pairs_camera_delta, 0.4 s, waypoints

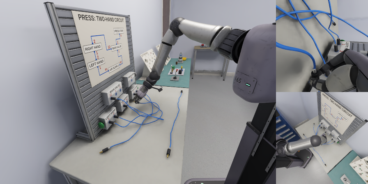R -5 64 819, -43 66 61, -46 43 -78, 2, tips 14 29 104, 13 49 106, 6 38 52, -8 36 47. Base. Camera 479, -8 -89 -44

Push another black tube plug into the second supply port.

position x=-20 y=+4 z=+3 rotation rx=-0.5 ry=-3.8 rz=-1.9 grip=-2 thumb thumb_x=+1 thumb_y=+17 thumb_z=-7 index index_x=+3 index_y=-19 index_z=-8 middle middle_x=+0 middle_y=+0 middle_z=+1 ring ring_x=+0 ring_y=+0 ring_z=+0 | base forward=+1 left=+0 turn_left=+0.0
